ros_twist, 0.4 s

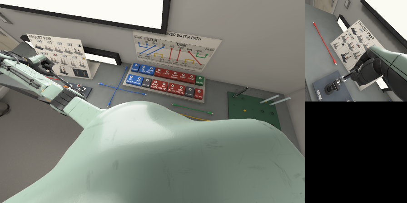R 751 474 1092, 5 -4 -100, 100 -6 5, 4, tips 20 41 149, 22 74 150, 8 54 83, -13 51 75. Base. Camera 86 -20 1641, 38 -14 -91, -34 -94 0

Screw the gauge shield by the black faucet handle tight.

twist: {linear: {x: 0.000, y: 0.000, z: 0.000}, angular: {x: 0.00, y: 0.00, z: 0.00}}
gripper: {position: 0.008}
thumb: {thumb_x: -0.023, thumb_y: -0.015, thumb_z: 0.003}
index: {index_x: 0.019, index_y: 0.014, index_z: 0.003}
middle: {middle_x: 0.000, middle_y: 0.000, middle_z: 0.000}
ring: {ring_x: 0.000, ring_y: 0.000, ring_z: 0.000}
cmd_vel: {linear: {x: 0.000, y: 0.000}, angular: {z: 0.000}}
